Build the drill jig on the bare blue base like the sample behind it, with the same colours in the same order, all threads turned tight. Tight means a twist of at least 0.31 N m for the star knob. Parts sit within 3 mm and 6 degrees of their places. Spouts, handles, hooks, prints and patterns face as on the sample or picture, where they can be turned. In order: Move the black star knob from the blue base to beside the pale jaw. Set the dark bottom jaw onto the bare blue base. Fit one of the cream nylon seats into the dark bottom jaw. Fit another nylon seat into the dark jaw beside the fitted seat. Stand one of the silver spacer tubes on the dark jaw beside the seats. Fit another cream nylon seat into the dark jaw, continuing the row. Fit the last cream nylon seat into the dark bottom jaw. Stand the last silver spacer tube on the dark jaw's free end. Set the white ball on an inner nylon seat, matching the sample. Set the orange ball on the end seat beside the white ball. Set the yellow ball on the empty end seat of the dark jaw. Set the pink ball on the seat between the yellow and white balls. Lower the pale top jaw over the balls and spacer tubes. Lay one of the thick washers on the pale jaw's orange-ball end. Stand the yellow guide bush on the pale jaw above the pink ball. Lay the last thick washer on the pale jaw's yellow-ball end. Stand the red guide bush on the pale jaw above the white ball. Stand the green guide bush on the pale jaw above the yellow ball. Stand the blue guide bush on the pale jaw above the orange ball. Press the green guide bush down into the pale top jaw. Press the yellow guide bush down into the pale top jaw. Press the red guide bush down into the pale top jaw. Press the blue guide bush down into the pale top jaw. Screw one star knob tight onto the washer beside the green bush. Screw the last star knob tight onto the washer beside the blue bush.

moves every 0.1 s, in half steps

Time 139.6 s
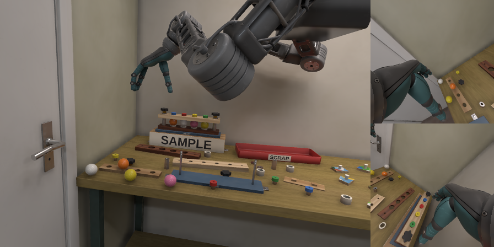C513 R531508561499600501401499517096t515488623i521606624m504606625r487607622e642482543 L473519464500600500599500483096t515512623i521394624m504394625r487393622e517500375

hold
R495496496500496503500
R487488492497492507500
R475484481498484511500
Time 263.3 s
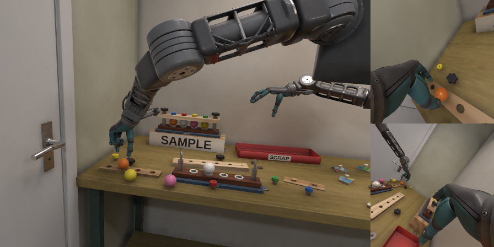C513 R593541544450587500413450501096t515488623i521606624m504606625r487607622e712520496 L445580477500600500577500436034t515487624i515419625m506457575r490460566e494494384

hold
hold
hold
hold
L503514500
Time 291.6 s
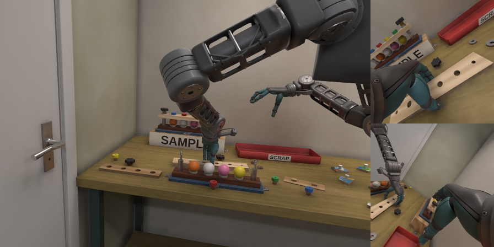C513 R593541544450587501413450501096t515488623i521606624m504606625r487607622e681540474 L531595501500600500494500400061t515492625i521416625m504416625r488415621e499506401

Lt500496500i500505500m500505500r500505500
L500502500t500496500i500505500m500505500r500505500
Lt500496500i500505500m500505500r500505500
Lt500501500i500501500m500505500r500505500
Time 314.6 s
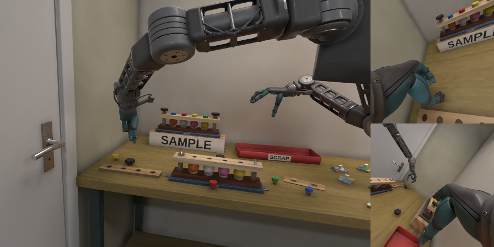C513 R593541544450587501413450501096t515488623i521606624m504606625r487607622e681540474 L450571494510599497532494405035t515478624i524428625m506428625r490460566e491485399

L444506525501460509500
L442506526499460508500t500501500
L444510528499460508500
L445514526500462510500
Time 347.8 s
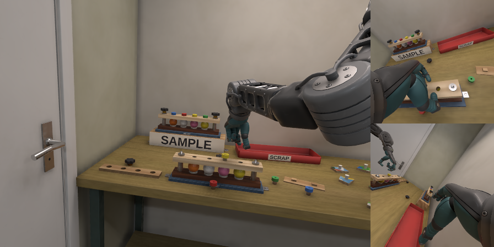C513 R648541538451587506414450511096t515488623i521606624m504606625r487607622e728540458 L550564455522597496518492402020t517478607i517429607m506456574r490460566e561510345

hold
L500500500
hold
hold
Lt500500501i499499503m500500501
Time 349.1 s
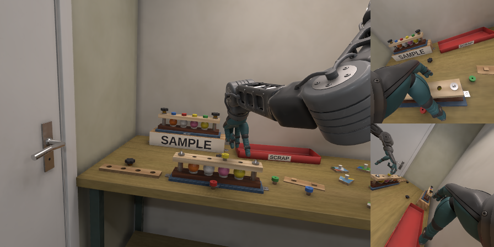C513 R648541538451587506414450511096t515488623i521606624m504606625r487607622e728540458 L549564455522597496518492402096t515511623i523398626m506396625r490460566e561510345

hold
Lt500492501i500502500m500506500
L494496499500492500500t500483502i500510500m500512500e506504498
L488492496500484500500t500484501m500512500e510504493
L478492493500474503500t500487500i501506498m500512500
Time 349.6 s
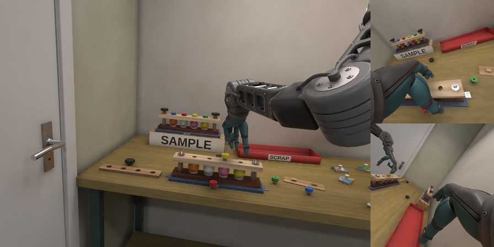C513 R648541538451587506414450511096t515488623i521606624m504606625r487607622e728540458 L548563455522597498523492403077t515498625i523408626m506404625r490460566e562511345

L468496493501468504500t500488500i501508499m500512500
L463498492502462503500t500487500i500511500m500512500
L461500490502460503500t500488500i500513500m500512500
L459500490501460504500t500497500i500512500m500511500
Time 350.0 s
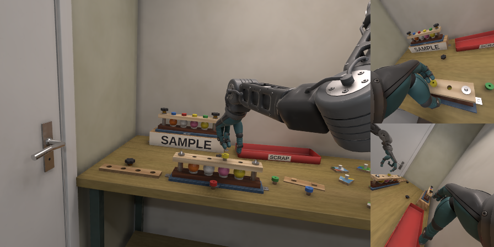C513 R648541538451587506414450511096t515488623i521606624m504606625r487607622e728540458 L541563453520598504546494411049t515483624i524419625m506419625r490460566e565512342

L459500490501460504500t500498500i500505500m500505500
L460506492502460503500t500502500m500501500
L463510492502458503500t500496500i500501500m500501500r500500499
L468520493501458504500t500498500i500503500m500502500r500500501
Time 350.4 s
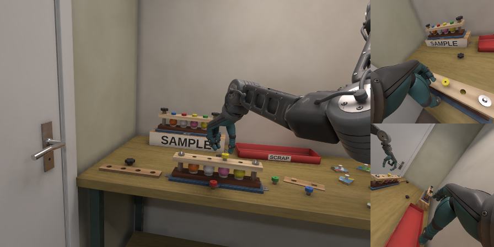C513 R648541538451587506414450511096t515488623i521606624m504606625r487607622e728540458 L534564452517598509566496425043t515482625i524425625m506425625r490460566e571517343

L474526494501460504500t500496500r500500499
L482534495501460504500t500499500i500501500r500500501
L488536496501462504500
L494536499501464504500
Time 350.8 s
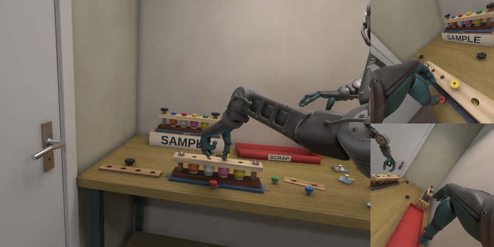C513 R648541538451587506414450511096t515488623i521606624m504606625r487607622e728540458 L528570451511598514586498450037t515479625i524427625m506427625r490460566e579526346

L498534501502468503500
L500536500501476502500
L500538500501486502500
L500536500
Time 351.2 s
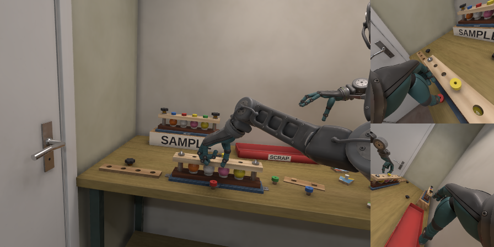C513 R649541538451587506414450511096t515488623i521606624m504606625r487607622e728540458 L528578451507598517594499465037t515479625i524427625m506427625r490460567e587532350

L500530500
L500520500
L500512500
hold
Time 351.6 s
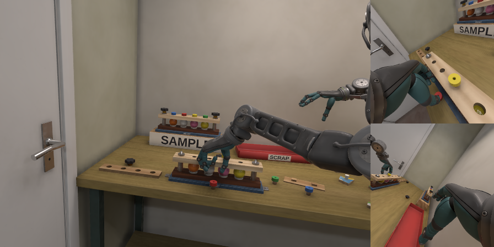C513 R648541538451587506414450511096t515488623i521606624m504606625r487607622e728540458 L528582451506598517594500466037t515479625i524427625m506427625r490460567e588533351

hold
hold
L500516497
L502534496
L504548495497500500500
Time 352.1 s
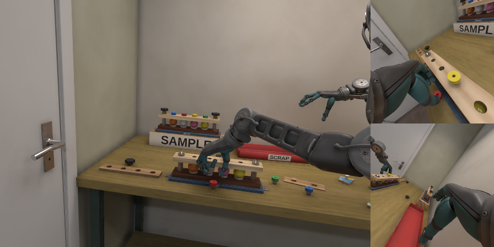C513 R648541538451587506414450511096t515488623i521606624m504606625r487607622e728540458 L528585450506598517594500466037t515479625i524427625m506427625r490460567e589533351

L503546498t500495500i500505500m500505500
L502536499
L500526500t500495500i500505500m500505500
L500514500t500495500i500505500m500505500
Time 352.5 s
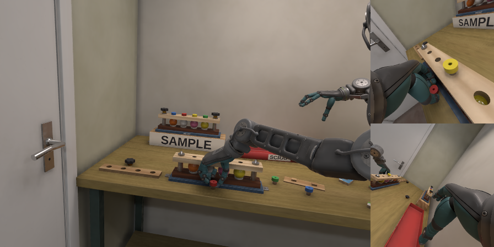C513 R649541538451587506414450511096t515488623i521606624m504606625r487607622e728540458 L529593450507599516594499466028t515474625i524432625m506432625r490460567e591534353

Lt500495500i500505500m500505500
Lt500495500i500505500m500505500
L500500500t500495500i500505500m500505500
Lt500496498i500502499m500502499r500500499
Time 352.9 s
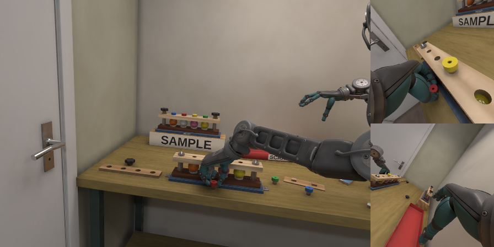C513 R648541538451587506414450511096t515488623i521606624m504606625r487607622e728540458 L528594450506599516594499466019t515471625i524436626m506436626r490460567e591535353

L500502500t501487496i499506498m500505498r500500497
Lt502479492i498509496m499508495
Lt502478492i498511496m499510495r500500497
Lt502478492i498512496r500500497
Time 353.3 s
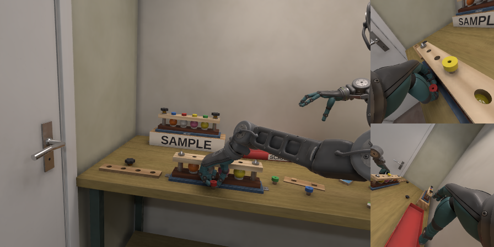C513 R649541538451587506414450511096t515488623i521606624m504606625r487607622e728540458 L528594450506599516594499466016t516468624i524437625m506437624r490460563e591535353

L500500500m500509497r500500497
Lr500500497
Lr500499497
hold
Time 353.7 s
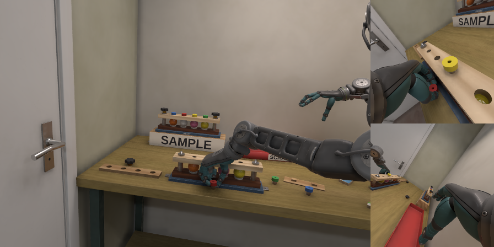C513 R648541538451587506414450511096t515488623i521606624m504606625r487607622e728540458 L528594450506599516594499466016t516468624i524437625m506437625r490460560e591535353

L500492500500502500500r500499497e491494494
L500476500500504500500e484488487
L500458500500512500500
L497448500500522500500t501480493m500510496r500499499
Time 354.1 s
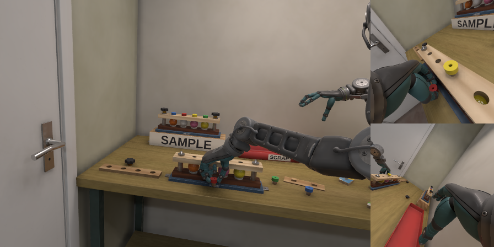C513 R649541538451587506414450511096t515488623i521606624m504606625r487607622e728540458 L529590450507599515593499462016t516468624i524437625m506437625r490458557e588533351

L498440501502532499500
L498434504502536499500
L497432510502536499500
L495434513500536500500
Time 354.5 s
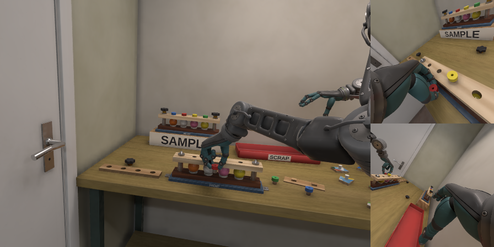C513 R648541537451587506414450511096t515488623i521606624m504606625r487607622e728540458 L528577451510598514582500442016t515468624i524437625m506437625r490457556e577523345

L493440522500536500500
L491450533500536500500
L490466544502534499500
L487484548502532499500
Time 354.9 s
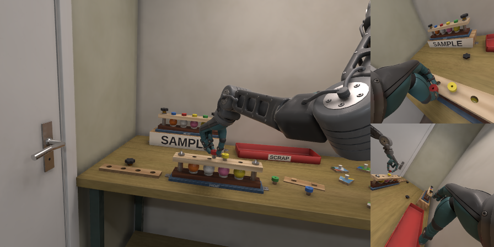C513 R648541538451587506414450511096t515488623i521606624m504606625r487607622e728540458 L527567457513598511565500424016t515468624i524437625m506437625r490457556e565516346

L488498542500526500500
L491508533500522500500
L495514521500514500500
L499518508502508499500
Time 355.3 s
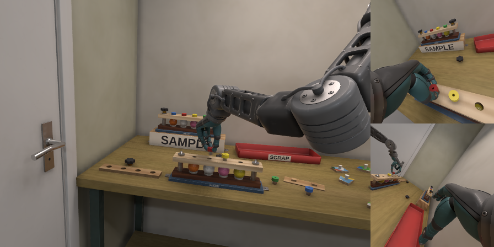C513 R648541538451587506414450511096t515488623i521606624m504606625r487607622e728540458 L525568464515598509552500415016t515468624i524437625m506437625r490457556e560516353

L501518502
L500512500
hold
hold
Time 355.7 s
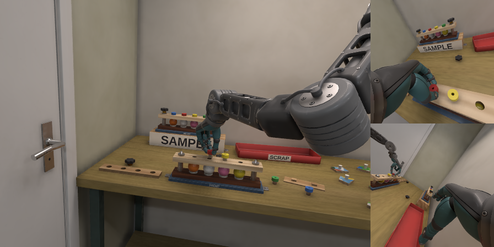C513 R649541538451587506414450511096t515488623i521606624m504606625r487607622e728540458 L525570464516598510551500414016t515468624i524437625m506437625r490457556e560517353

hold
L500500500
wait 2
L498500501
L497500502
L497504502
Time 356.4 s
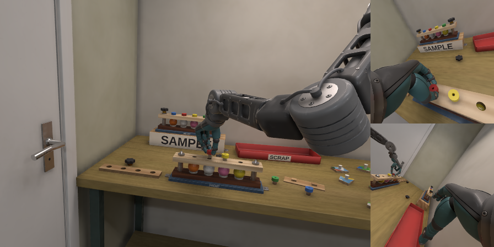C513 R649541538451587506414450511096t515488623i521606624m504606625r487607622e728540458 L525570464516598510551500414016t515468624i524437625m506437625r490457556e560517353

L498506501
L500508500
L500508500
L500510500
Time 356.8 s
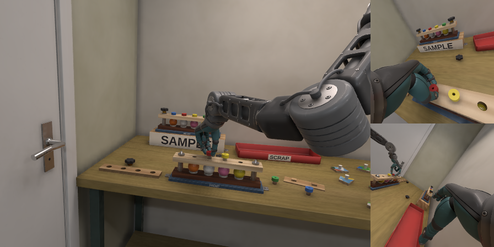C513 R648541538451587506414450511096t515488623i521606624m504606625r487607622e728540458 L524572465515598510551501414016t515468624i524437625m506438625r490457556e560518354

L500512500
L502514499
L500498500
hold
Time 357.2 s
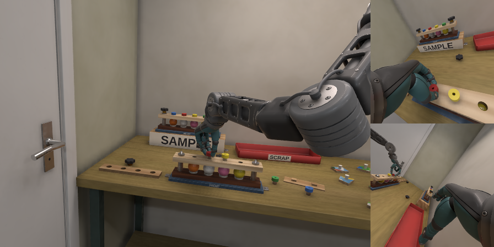C513 R648541538451587506414450511096t515488623i521606624m504606625r487607622e728540458 L524572465516598510551500414016t515468624i524437625m506438625r490457556e560518354

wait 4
Lt500489497i499507498m500505498
Lt500499500i500501500m500501500
Lt500502500i500498500m500498500
Lt500503500i500496500m500496500
L502500499t500507500i500492500m500492500r500501502
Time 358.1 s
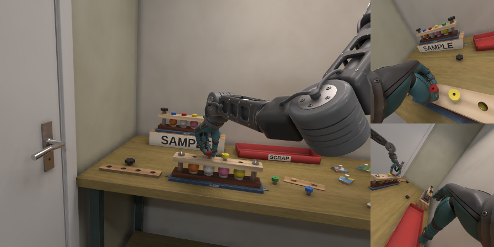C513 R648541538451587506414450511096t515488623i521606624m504606625r487607622e728540458 L524572465516598510551500414022t515471624i524435625m506435625r490457556e560518354

Lt500507500i500494500m500493500r500501505
Lt500505500r500501505
Lr500501506
Lr500501505
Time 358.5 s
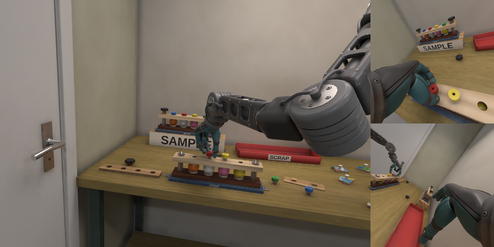C513 R648541538451587506414450511096t515488623i521606624m504606625r487607622e728540458 L524572465516598510551500414034t515478624i524429625m506428625r490459562e560518354

Lr500501504
L503492500
L508476501498502501500
L528466502497506502500
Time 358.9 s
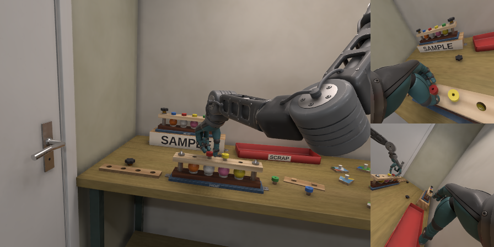C513 R649541538451587506414450511096t515488623i521606624m504606625r487607622e728540458 L525570465515598509551500414035t515478624i524429625m506428625r490460566e560517354

L558470503498510504500
L587482502499514506500
L604492502497516507500
L610496503497516507500
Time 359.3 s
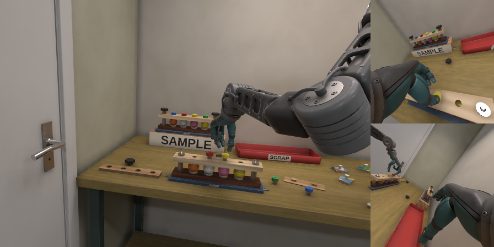C513 R649541537451587506414450511096t515488623i521606624m504606625r487607622e728540458 L540566465512599506543501410035t515478624i524429625m506428625r490460566e562516351

L611498505497516507500
L611502505497516507500
L611506505497516507500
L609512506497516507500
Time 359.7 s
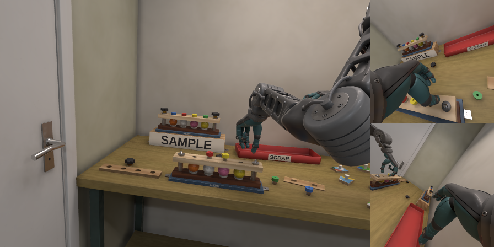C513 R648541538451587506414450511096t515488623i521606624m504606625r487607622e728540458 L559566466508600504535501406035t515478624i524429625m506428625r490460566e567521350

L607518503497516507500
L598526504497516507500
L586536503497516507500
L566544503498514504500
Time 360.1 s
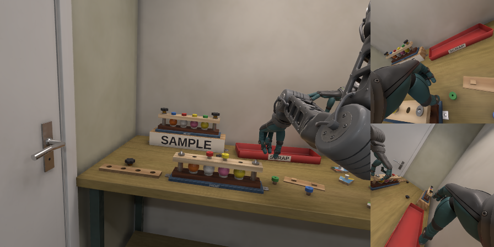C513 R649541538451587506414450511096t515488623i521606624m504606625r487607622e728540458 L581572467502600501523500403035t515478624i524429625m506428625r490460566e574527352

L540550501498510504500
L519546499498506504500
L507536500500504503500
L502524499
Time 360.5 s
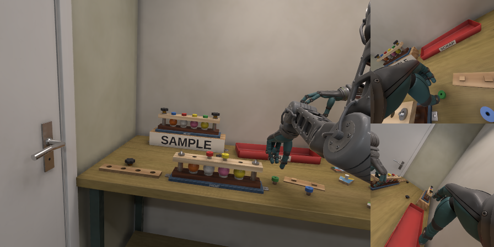C513 R649541538451587506414450511096t515488623i521606624m504606625r487607622e728540458 L587581467500600499518499402035t515478624i524429625m506428625r490460566e578530353

L498512501
L498506501
hold
hold
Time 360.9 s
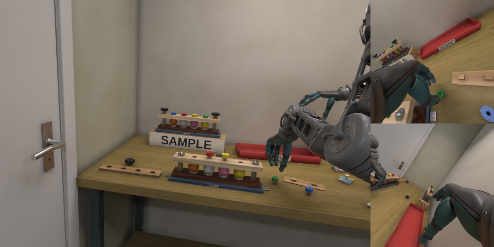C513 R649541538451587506414450511096t515488623i521606624m504606625r487607622e728540458 L587582467500600499517499402035t515478624i524429625m506428625r490460566e578530353

L500500500
hold
L500502500
L499516498
L497534500
L497546500
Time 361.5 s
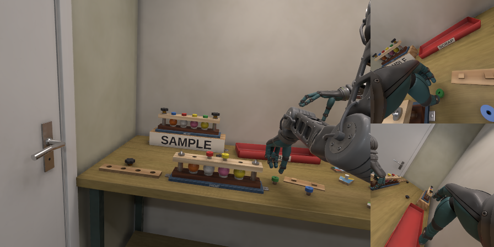C513 R648541538451587506414450511096t515488623i521606624m504606625r487607622e728540458 L587584467500600500517500402035t515478624i524429625m506428625r490460566e579530353

L500546500t500496500i500505500m500505500
L500540500t500495500
L500530500i500505500m500505500
L500516500502500499500t500496500i500505500m500505500
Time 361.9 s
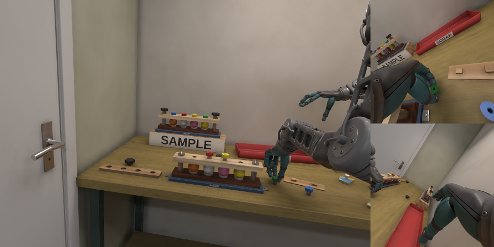C513 R649541538451587506414450511096t515488623i521606624m504606625r487607622e728540458 L586593467500600499517499402026t515474624i524433625m506433625r490460566e581531354

L500506500t500496500i500505500m500505500
Lt500496500i500505500m500505500
L500502500t500501500i500501500m500505500
L500502500t500497499i499502499m500501499
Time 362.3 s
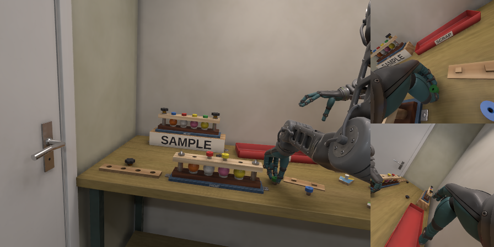C513 R648541538451587506414450511096t515488623i521606624m504606625r487607622e728540458 L586594467501600500517500402019t515472625i524438626m506438626r490460566e581531353

Lt501487497i499506498m500504498r500500498
Lt501482495i499508498m500505497r500500497
Lm500506497r500500497
Li498509497m500508497r500500497
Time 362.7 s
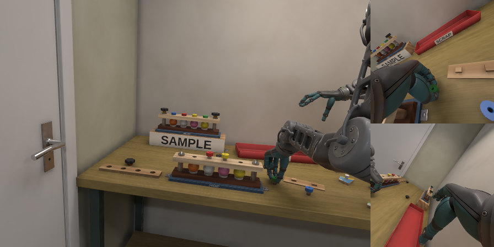C513 R648541538451587506414450511096t515488623i521606624m504606625r487607622e728540458 L586594467501600500517500402017t515470624i524438625m506438625r490460563e581531353

Lt501484495r500500497
Lr500500497
L500490500t502483495r500499497
L500470500t502482495r500499497
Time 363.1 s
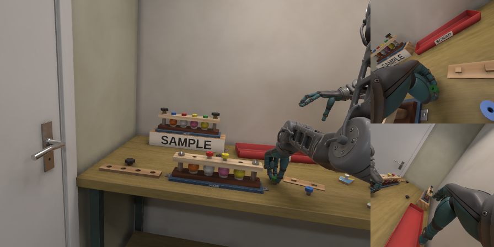C513 R649541538451587506414450511096t515488623i521606624m504606625r487607622e728540458 L587594467501600500517500402016t515470624i524438625m506439625r490460559e581531353

L494442499t502482494i498510497
L483416497m500508496r500499498
L468404496t502479493i498511496m500510496
L447406491498500501500t502478493i498512496r500499499
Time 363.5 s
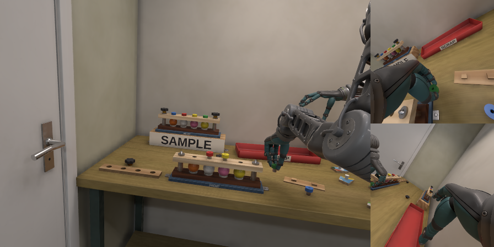C513 R649541538451587506414450511096t515488623i521606624m504606625r487607622e728540458 L585582466501600500517500402016t516470624i524438625m506439625r490458557e576528352

L426420486r500499499
L407440483
L398464481500498500500
L400482483
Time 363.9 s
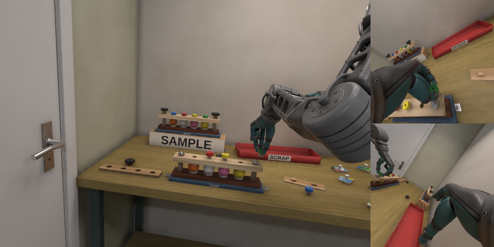C513 R648541538451587506414450511096t515488623i521606624m504606625r487607622e728540458 L567566463500600500518500402016t516469624i524438625m507439625r490457556e564517349

L412498484
L430510488
L453520492
L478524496
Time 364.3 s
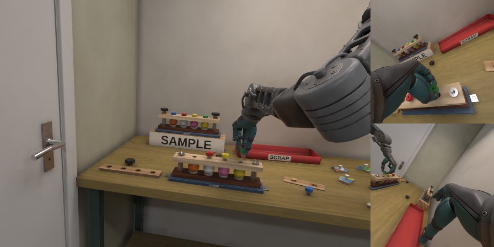C513 R648541538451587506414450511096t515488623i521606624m504606625r487607622e728540458 L553567461500600500518500402016t516469624i524438625m507439625r490457556e559509346

L494522499498500501500
L500516500
hold
hold
